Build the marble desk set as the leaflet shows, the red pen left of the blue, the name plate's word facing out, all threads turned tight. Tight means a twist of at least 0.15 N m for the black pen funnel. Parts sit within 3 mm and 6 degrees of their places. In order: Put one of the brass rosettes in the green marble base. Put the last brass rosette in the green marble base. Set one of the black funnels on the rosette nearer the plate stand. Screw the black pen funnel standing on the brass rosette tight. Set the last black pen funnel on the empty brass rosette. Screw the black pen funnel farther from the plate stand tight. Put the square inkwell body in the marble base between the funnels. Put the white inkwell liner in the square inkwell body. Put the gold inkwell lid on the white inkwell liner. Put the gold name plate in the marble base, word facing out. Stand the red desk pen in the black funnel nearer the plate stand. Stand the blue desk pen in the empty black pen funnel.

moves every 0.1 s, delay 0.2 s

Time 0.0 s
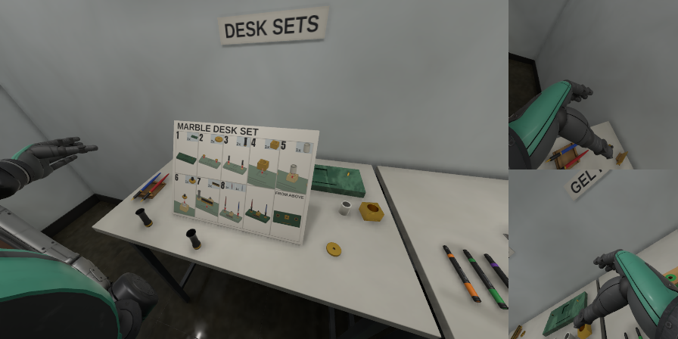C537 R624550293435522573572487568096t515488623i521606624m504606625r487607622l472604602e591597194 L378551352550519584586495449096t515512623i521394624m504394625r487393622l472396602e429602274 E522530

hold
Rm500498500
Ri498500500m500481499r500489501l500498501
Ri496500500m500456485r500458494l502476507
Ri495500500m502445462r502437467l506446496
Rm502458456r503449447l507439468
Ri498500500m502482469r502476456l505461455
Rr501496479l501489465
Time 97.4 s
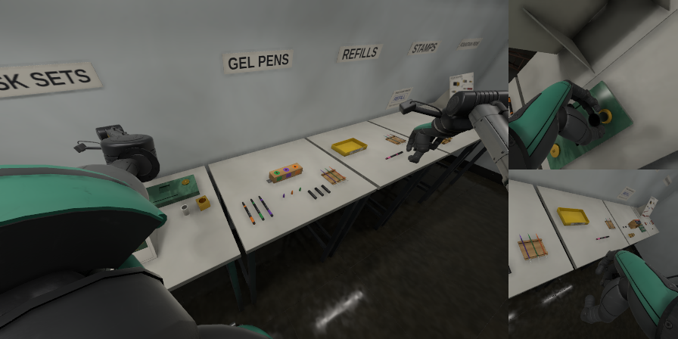C539 R621578360501600500550500587026t516519607i516576608m506543575r490540566l478539560e580543261 L373622376487594531463466587024t515478625i524440626m506438626r490460566l479461560e431554327 E535538

Lt500497499i500506499m500501499
L499500500500506500500t500493499i499502499m500503498l500500499
L498500500500515500500t500489498i499502498m500504497r500500497l501500498e508500502
L498499500500526500500l501500497
L498499500500535500500i500502499m500506498r500500497
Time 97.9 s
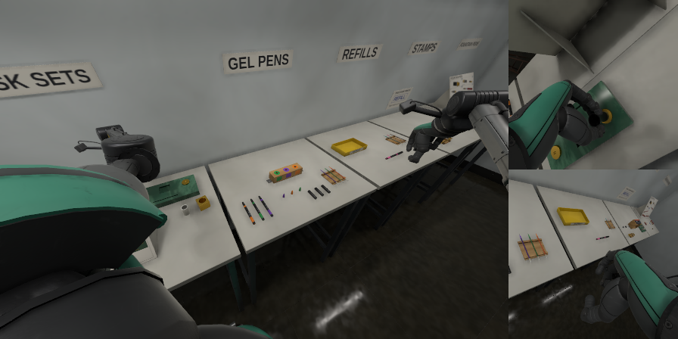C539 R621578360501600500550500587026t516519607i516576608m506543575r490540566l478539560e580543261 L373622376489594532469466589017t515476624i524447625m506442626r490460566l478461559e431554327 E535538

L497499500500543500500i499503499r500500497l501500497
L497499500500547500500t499490498i499504499m499507498r500500497e523507504
L497499501500549500500t498488497m499507497r500500497l500499498
L497499502500550500500t498487497r500500497l500500498
L498499502500551500500l500499498
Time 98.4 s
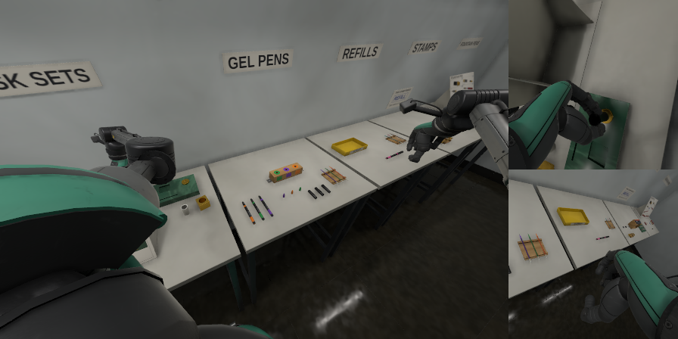C539 R621577360501600500550500587026t516519607i516576608m506543575r490540566l478539560e580543261 L372622376514594531537466586016t517476625i523447625m506443626r490460561l480461555e440556329 E535538

L499499502500551501500t497487497r500499498l500499498e516504501
L499499502500550501500t496487497
L500499502500550500500
L500499501500550500500t495488497r499499499l500499499
L500499501500550500500
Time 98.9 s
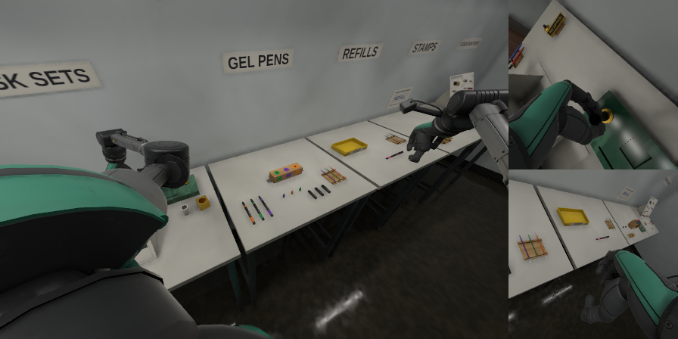C539 R621578360501600500550500587026t516519607i516576608m506543575r490540566l478539560e580543260 L371622377533594507592466520015t518475625i523447625m506442626r491459558l479460552e448560329 E535538

L501499500500547500500
L500499499500543500500t495488497i499505498r500499499l500499499
L500499498500534499500e494497500
L499499498500524499500t495490497i499504498m500507497
L498499497500514500500t498496499i499502499m500503499
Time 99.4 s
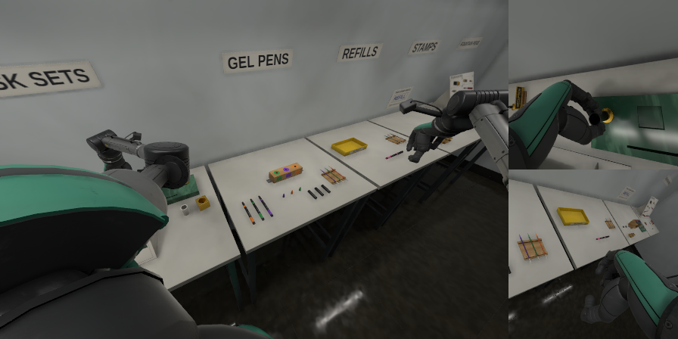C539 R621578360501600500550500587026t516519607i516576608m506543575r490540566l478539560e580543260 L372622378527594479575466443015t517474624i524446625m506442626r490458556l478458551e448560329 E535538

L498499497500506500500t500501500i500499500m499500500r500501501l500501501
Lt500501500i500499500m500499500
Lt500502500i500499500m500498500
Lt500502500i499499500m500497500
Lt500504500i499496500m500495500
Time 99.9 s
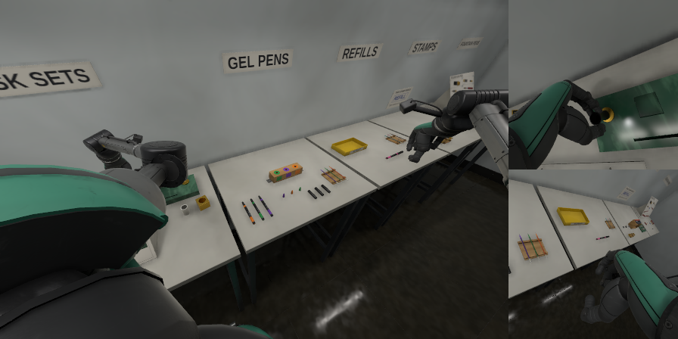C539 R621578360501600500550500587026t516519607i516576608m506543575r490540566l478539560e579543261 L372621378523594475563466430019t518476625i524443626m506441626r490459557l478459552e446559329 E535538

Lt499507500i500487499m500489499r500501504l500500501
Lt498504500i500483499l501502505
Lt498501500i500488499
Lt499497500i499497500r500499504l500501502
Lt499496500i500502500l500500502
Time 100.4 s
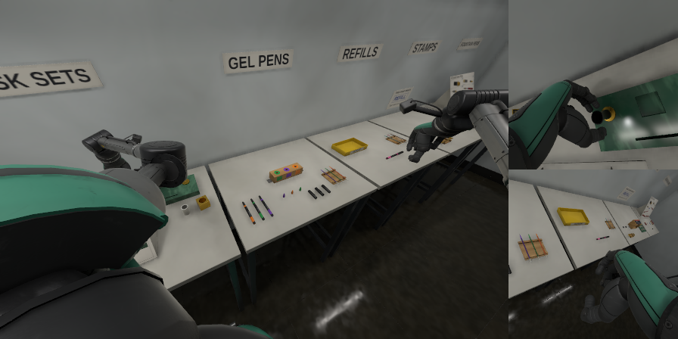C539 R621577360501600500550500587026t516519607i516576608m506543575r490540566l478539560e580543261 L372621377523594475564466431038t516482624i524428625m506429625r490460561l478460555e446559329 E535538

L500500500500499500500r500499503
L500500499500492500500r500500502l501501503
L501499499500483500500l501500502
L501499500500472500500r500501501
L501499500501463500500r500501501e507499501
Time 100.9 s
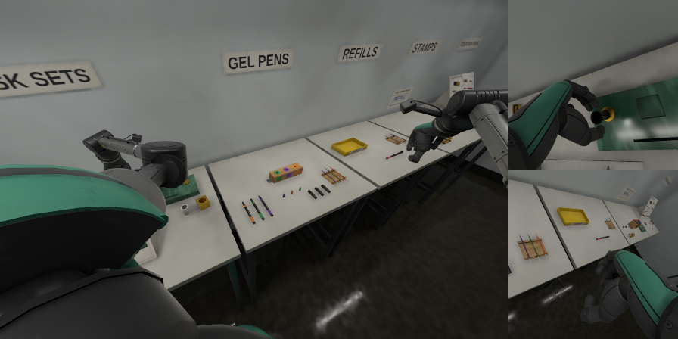C539 R621577360501600500550500587026t516519607i516576608m506543575r490540566l478539560e580543261 L372622377525594477569466436034t515478624i524429625m506428625r490459565l479461558e447559329 E535538

L500500499501457500500l500500501
L500500497500452500500
L500500496500450500500
L500500496500450500500
L501499496500450500500
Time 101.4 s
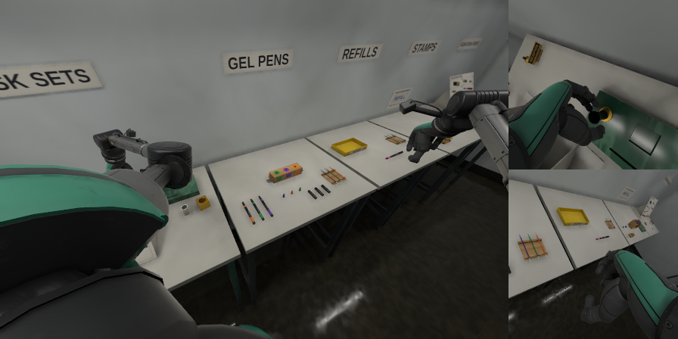C539 R621578360501600500550500587026t516519607i516576608m506543575r490540566l478539560e580543261 L372622377534594501594465502034t515478625i524429625m506428625r490460566l479461560e449560329 E535538

L502499496500450500500e489493502
L503500497500450500500e486491501
L502500498500449500500
L503500498500449500500
L503500498500451500500t500497500i500502500m500502500
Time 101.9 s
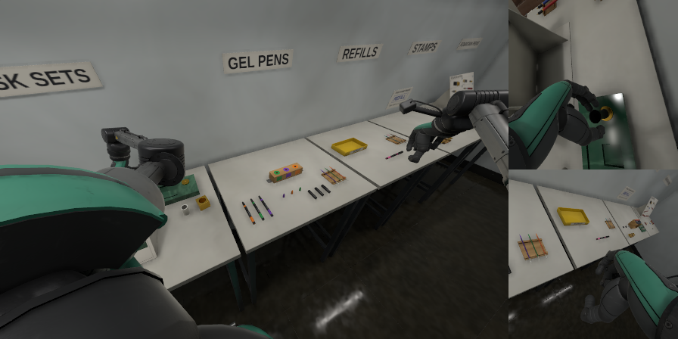C539 R621578360501600500550500587026t516519607i516576608m506543575r490540566l478539560e580543261 L373622377520594528553466577034t515478625i524429625m506428625r490460566l479461560e445558330 E535538

L503500499501454500500t500495500i500504500m500505500
L503500499501459500500t500495500i500504500
L503499500500468500500t500495500i500504500m500505500
L502499500500478500500t500500499i500504500m500505500
L500500499500488500500t500500499i500504500m500505500
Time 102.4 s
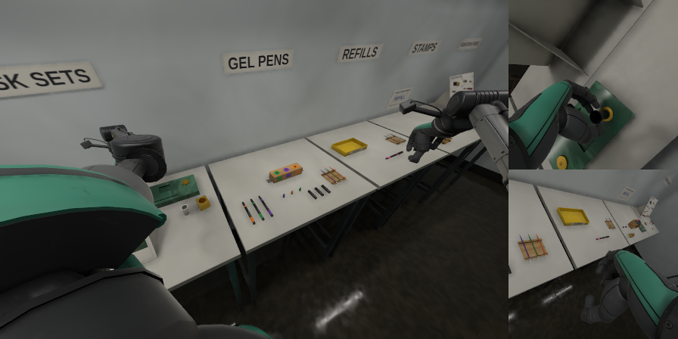C539 R621578360501600500550500587026t516519607i516576608m506543575r490540566l478539560e580543261 L374622377492594533478466591027t515474625i524432625m506433625r490460566l479461560e435555328 E535538

L499500499t501500500i500504500m500505500
Lt501500500i500504500m500505500
Li500504500m500505500
Li500504500m500505500
Li500505500m500505500
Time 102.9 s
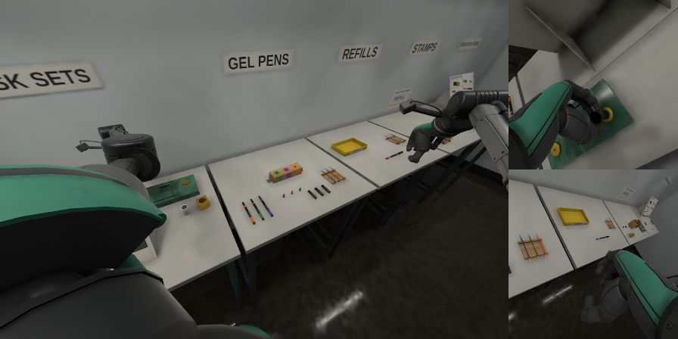C539 R621578360501600500550500587026t516519607i516576608m506543575r490540566l478539560e580543261 L374622377487594531464466587021t515475624i524438625m506441625r490460566l479461560e431554327 E535538

L500499500500503500500i500505500m500500499
L499500500500510500500t500498500i499501500m500502499
L498500500500519500500t500493499i499501499m500503498r500500499l500500499e510501503
L497499500500531500500t500489498i499504498m500505498r500500497l500500497
L497500501500540500500t500489498i499505498m500506498l501500497
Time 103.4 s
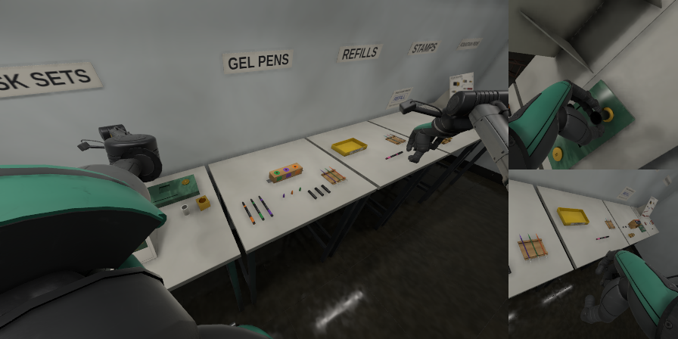C539 R621578360501600500550500587026t516519607i516576608m506543575r490540566l478539560e580543261 L374622376490594532473466590019t515476624i524442626m506443625r490460566l479461560e432554328 E535538

L496500501500547500500t500491498r500500497e521507504
L496500502500551500500t500491498r500500497l501499497e522506503
L496500504500552500500t500490497i499506498m499507497e521507501
L496500505500553500500t500489497i499507498m499508497r500500497e518508500
L497500505500553500500m499507497r500500497l500500498e516506500
